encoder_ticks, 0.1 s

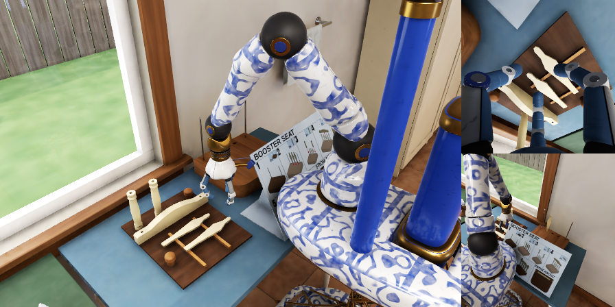R joints -50 30 -25 126 26 29 -100, 379 172 129, 0 -1 -100, -26 97 -1, 51, tips 0 -34 147, 29 17 147, -29 17 146. Torso joints 576. Base. Camera -248 779 867, 58 -60 -55, -73 -68 -3
1475,2394,1762,3484,2345,2374,913,51,0,-34,147,29,17,147,-29,17,146,576,0,0,2048

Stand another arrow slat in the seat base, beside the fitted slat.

1473,2423,1779,3463,2357,2367,928,51,0,-34,147,29,17,147,-29,17,146,576,0,0,2048
